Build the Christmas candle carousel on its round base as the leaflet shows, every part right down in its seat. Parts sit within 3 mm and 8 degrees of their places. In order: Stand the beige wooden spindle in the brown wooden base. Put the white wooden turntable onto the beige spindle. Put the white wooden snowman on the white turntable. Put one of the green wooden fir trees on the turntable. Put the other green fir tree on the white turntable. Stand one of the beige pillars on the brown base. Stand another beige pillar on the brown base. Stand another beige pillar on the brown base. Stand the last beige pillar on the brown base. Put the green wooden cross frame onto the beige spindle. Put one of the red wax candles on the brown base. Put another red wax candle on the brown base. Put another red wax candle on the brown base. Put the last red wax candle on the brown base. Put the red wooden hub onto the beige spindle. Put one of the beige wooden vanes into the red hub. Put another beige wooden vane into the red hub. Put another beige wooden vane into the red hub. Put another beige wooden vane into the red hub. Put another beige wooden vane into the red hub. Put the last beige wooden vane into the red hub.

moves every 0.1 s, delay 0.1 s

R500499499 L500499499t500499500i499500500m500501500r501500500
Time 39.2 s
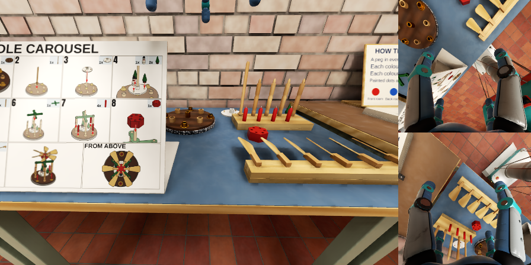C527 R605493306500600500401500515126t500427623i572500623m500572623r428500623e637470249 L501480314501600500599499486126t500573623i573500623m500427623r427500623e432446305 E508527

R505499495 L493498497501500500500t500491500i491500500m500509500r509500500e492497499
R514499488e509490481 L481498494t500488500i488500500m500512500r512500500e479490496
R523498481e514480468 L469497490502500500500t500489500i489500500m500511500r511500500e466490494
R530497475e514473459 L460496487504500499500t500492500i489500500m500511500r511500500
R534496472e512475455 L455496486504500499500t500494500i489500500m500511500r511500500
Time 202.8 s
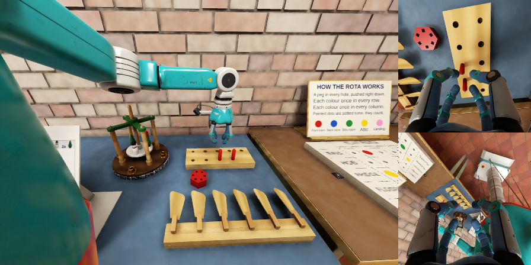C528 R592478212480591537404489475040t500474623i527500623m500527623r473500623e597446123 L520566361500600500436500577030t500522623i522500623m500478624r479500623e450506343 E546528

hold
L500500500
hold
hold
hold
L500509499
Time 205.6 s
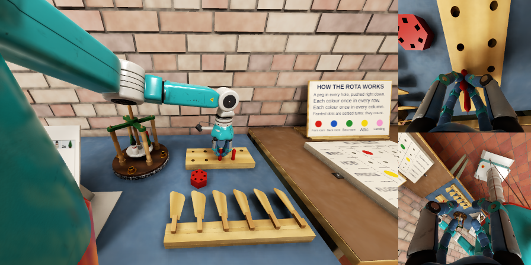C528 R592478212480591537404489475040t500474623i527500623m500527623r473500623e598446123 L522580360500600501435500576007t500510623i512500623m500489623r491500622e454513339 E546528

L499487499
L499478499
L496475497
L490476492e486495503
L478475485
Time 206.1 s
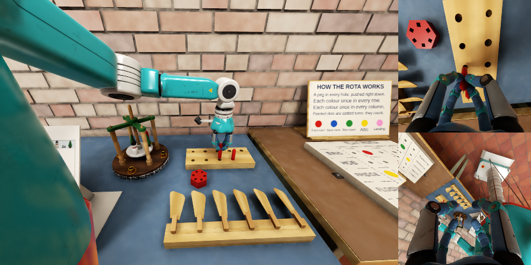C528 R592478212480591537404489475040t500474623i527500623m500527623r473500623e597446123 L520572359501600501435500576007t500510623i512500623m500489623r491500622e451510341 E546528

L468475478
L461479475499498500500
L458482475499496500500
L455487477500495501500
L454491479500495501500
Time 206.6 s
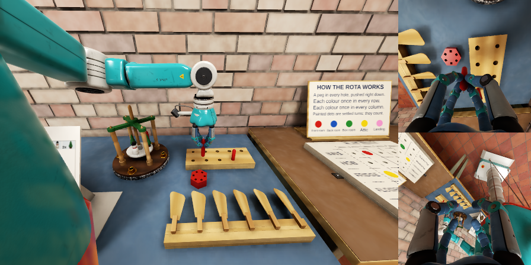C528 R592478212480591537404489475040t500474623i527500623m500527623r473500623e598446123 L501561347501600501432500574007t500510623i512500623m500489623r491500622e431506342 E546528

L453494481499494500500
L451498483499493500500i474500482m501526482r522500485
L450501486499493501500
L450503489499494501500m501526482
L450506491500494500500m501526482
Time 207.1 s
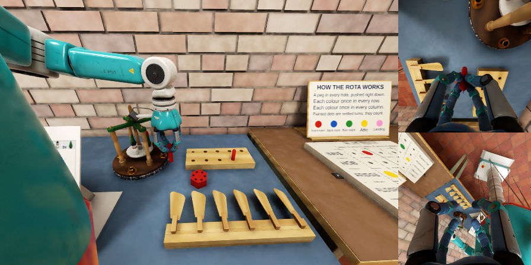C528 R592478212480591537404489475040t500474623i527500623m500527623r473500623e598446123 L475560337500600501424499565007t500510623i512500623m500489623r491500622e406496337 E546528

L450508494500493500500m501526482
L450509498499493500500m501526482
L451509503499494500500m502526482e486447488
L455509512500495501500m502526482
L461510518500496501500m502526482
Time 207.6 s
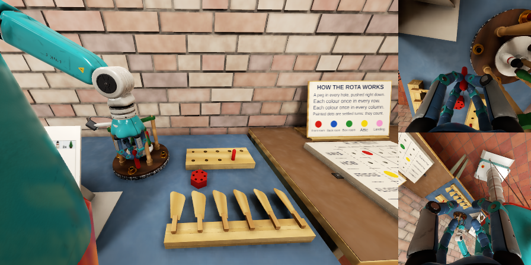C528 R592478212480591537404489475040t500474623i527500623m500527623r473500623e598446123 L447565337500600500417500556007t500510623i512500623m500489623r491500622e390471328 E546528

L475511518m502526482
L487511513500499500500m502526482
L495507506m502526482
L499502502m502526482
L501499500501500500500t501483489m502526482
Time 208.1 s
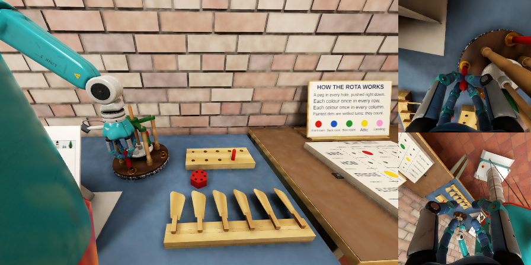C528 R592478212480591537404489475040t500474623i527500623m500527623r473500623e598446123 L438570344499600500415499553007t500510623i512500623m500489623r491500622e390466326 E546528

L500499500t501483489i474500481m502526482
Lt501483489m502526482
Lt501483489m502526482
Lt501483489i474500482m502526482
Lt501483489m502526482
Lt501483489m502526482
L500501500499500498500t501483489m502526482
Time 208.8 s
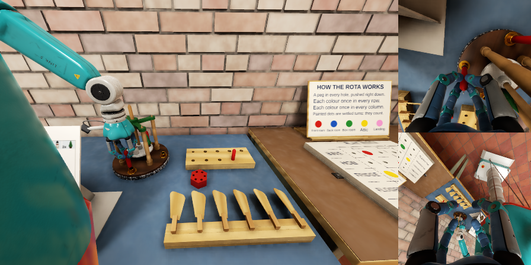C528 R592478212480591537404489475040t500474623i527500623m500527623r473500623e598446123 L438570344499600501415499553007t500510623i512500623m500489623r490500622e389466326 E546528

L500503501499500497500t501483489m502526482
L500503501499500498500t501483489m502526482
L500503500t501483489m503526482
L500504499t501483489m503526482
L500504500t501483489m503526482
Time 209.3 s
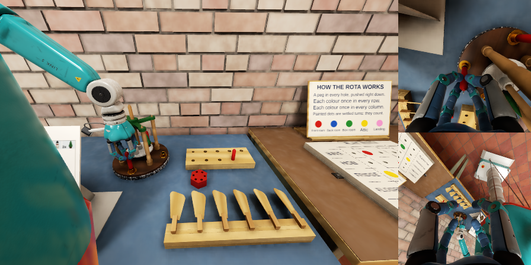C528 R592478212480591537404489475040t500474623i527500623m500527623r473500623e598446123 L438572344502600499416502554007t500510623i512500623m500489623r490500622e389467326 E546528

L500504500t501483489m503526482
L500504500t501483489m503526482
L500504500t501483489m503526482
L500505499t501483489m503526482
L500505499t501483489m503526482
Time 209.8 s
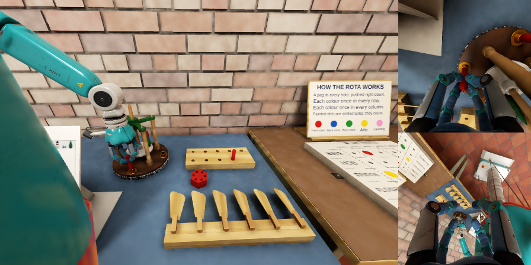C528 R592478212480591537404489475040t500474623i527500623m500527623r473500623e598446123 L438575344502600499416502553007t500510623i512500623m500489623r490500622e388471326 E546528

L500503500t501483489m503526482
L500499500t501483489m503526482
Lt501483489m503526482
Lt501483489m503526482
Lt501483489m503526482
Lt501483489m503526482
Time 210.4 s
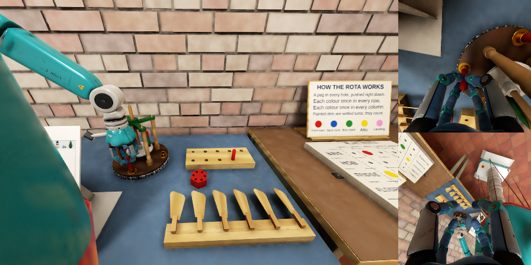C528 R592478212480591537404489475040t500474623i527500623m500527623r473500623e598446123 L438576344502600499416502553007t500510623i512500623m500489623r491500622e388473326 E546528

Lt501483489m503526482
Lt501484490i475500483m502525484r521500487
Lt500492496i487500493m502513493r511500494
Lt500501500i500500501m500500501r500500501
Lt500502500i501500500m500499500r499500500
Lt500502500i502500500m500497500r497500500
Lt500503499i503500499m500496499r496500499
Lt500507499i507500499m500492499r492500499
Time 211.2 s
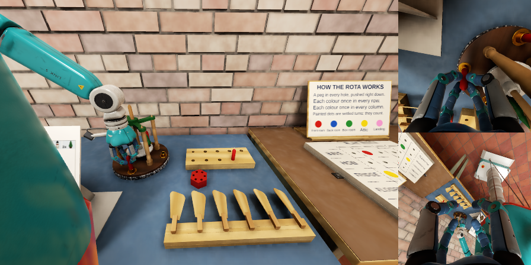C528 R592478212480591537404489475040t500474623i527500623m500527623r473500623e598446123 L438576344502600499416502553013t500513623i514500624m500487624r488500623e388473326 E546528

Lt500506500r493500500
Li504500500m500496500
hold
hold
hold
L499488499
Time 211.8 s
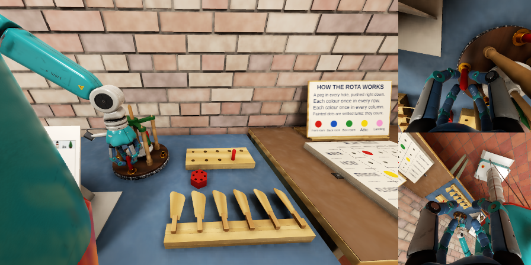C528 R592478212480591537404489475040t500474623i527500623m500527623r473500623e598446123 L438576344502600499416502553025t500519623i520500623m500480623r481500623e388473326 E546528

L499477498
L500475493500503500500
L503479486500506500500t500502500i501500500m500498500r498500500
L514480482500509500500
L527480482500513500500t500502500
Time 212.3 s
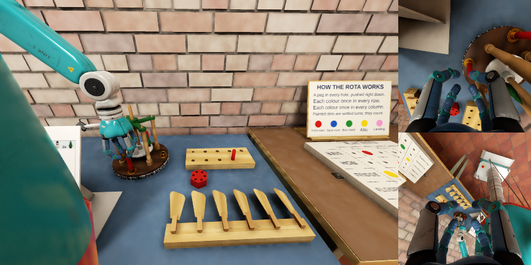C528 R592478212480591537404489475040t500474623i527500623m500527623r473500623e598446123 L440566340502600499419502559027t500520623i521500623m500480623r480500623e391460326 E546528

L539481488500516500500i501500500
L547483494500519500500
L551486498500521500500
L551489502501522500500
L551492505501523500500
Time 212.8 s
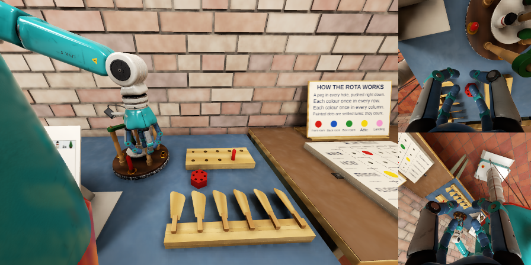C528 R592478212480591537404489475040t500474623i527500623m500527623r473500623e598446123 L464557335502600499443502582030t500522623i522500623m500478623r479500623e393478330 E546528

L551493507501523500500
L551496509501523500500
L551498511500523500500
L550500513500523500500
L549503515501523500500
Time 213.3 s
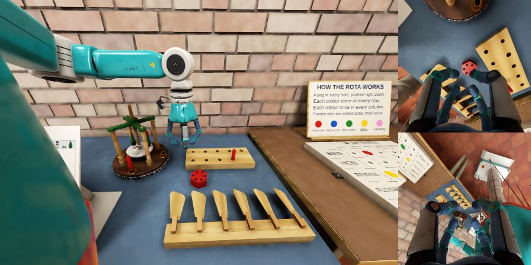C528 R592478212480591537404489475040t500474623i527500623m500527623r473500623e598446123 L492555340501600499484501599030t500522623i522500623m500478623r479500623e417499340 E546528

L547506517501521500500
L546508519501520500500
L546510520501519499500
L545512521501517499500
L543514522501513499500
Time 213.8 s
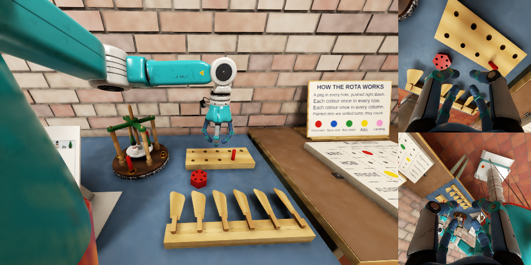C528 R592478212480591537404489475040t500474623i527500623m500527623r473500623e597446123 L518560351500600499523501597030t500522623i522500623m500478623r479500623e444505344 E546528

L540515522501508499500
L530515517501504499500
L519513511
L509507505
L502502502
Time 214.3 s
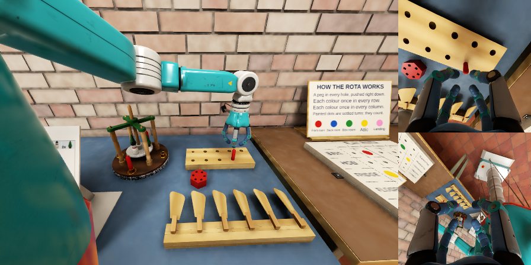C528 R592478212480591537404489475040t500474623i527500623m500527623r473500623e597446123 L535569360500600499534500594030t500522623i522500623m500478623r479500623e465506340 E546528

hold
hold
hold
hold
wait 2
L500510499500500501500
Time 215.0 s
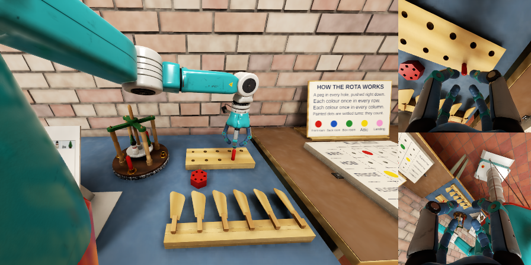C528 R592478212480591537404489475040t500474623i527500623m500527623r473500623e598446123 L535569360501600500533500594030t500522623i522500623m500478623r479500623e466506340 E546528

L500521499m500501500
L499525499500499500500t500495498i493500497m500508497r506500498
L499523500t500498500i498500500m500502500r501500500
L499514500t500494498i491500497m500509496r508500497
Lt500502501i502500501m500499501r498500501
